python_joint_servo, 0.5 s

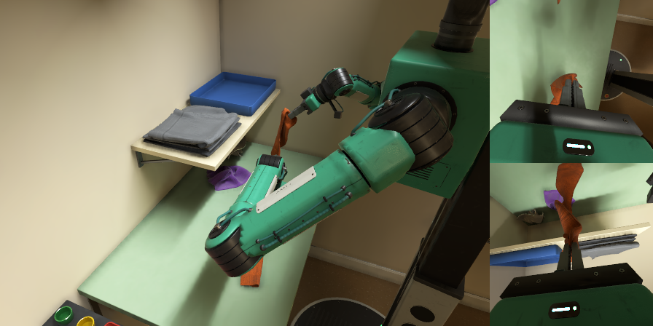R joints 32 46 -48 144 21 -93 57, 474 -177 438, 70 11 -71, -17 99 0, 4. L joints 44 34 -83 111 -131 69 -7, 421 45 191, 4 -29 -96, -99 -12 -1, 2. Torso joints 919. Base. Camera 63 836 953, 43 -71 -56, -85 -53 2
right.servo_j([0.558, 0.808, -0.845, 2.517, 0.363, -1.622, 1.002])
right.gripper.move(0.004)
left.servo_j([0.766, 0.596, -1.450, 1.941, -2.280, 1.198, -0.127])
left.gripper.move(0.002)
torso.move(0.919)
base.move(0.000, 0.000, 0.000)

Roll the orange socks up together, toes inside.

right.gripper.move(0.005)
left.servo_j([0.853, 0.540, -1.547, 1.925, -2.280, 1.283, -0.357])
left.gripper.move(0.004)
base.move(0.000, 0.000, 0.001)
